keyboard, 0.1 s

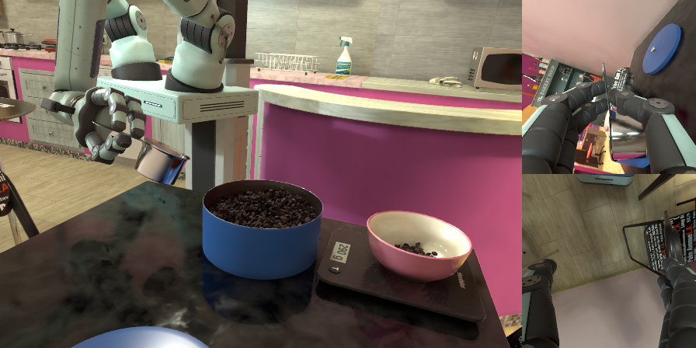R -672 96 745, 0 100 0, 74 0 -67, 152, tips 0 -92 177, 15 90 178, -15 90 178. L -206 141 549, 64 1 -76, -31 92 -24, 0, tips 0 8 176, 15 -11 177, -15 -9 178. Camera 1074, 2 33 94, 100 -6 0

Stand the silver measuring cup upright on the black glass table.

L> a5 f11 w1 i3 e2 l2
